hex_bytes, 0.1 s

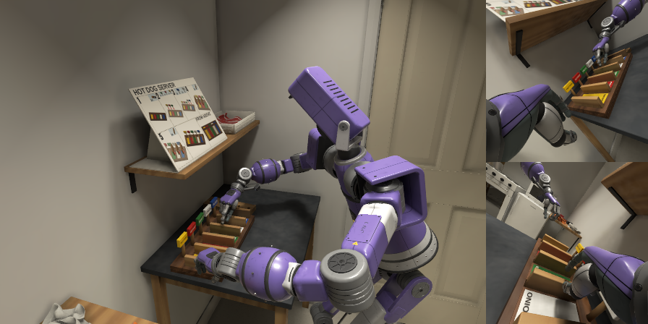R -83 710 1204, -18 94 -28, -53 -34 -78, 2, tips 14 48 121, 21 89 126, 5 40 64, -10 38 58. L -115 665 800, -20 94 29, 54 35 -77, 28, tips 14 -25 125, 21 -68 125, 4 -68 125, -13 -69 122. Base. Camera 792, -1 34 94, 100 2 0

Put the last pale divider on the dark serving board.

82381977E800800800F91800800800800800800800800800800800800800800800800800800B4D800800800800800800800800800800800800800800800
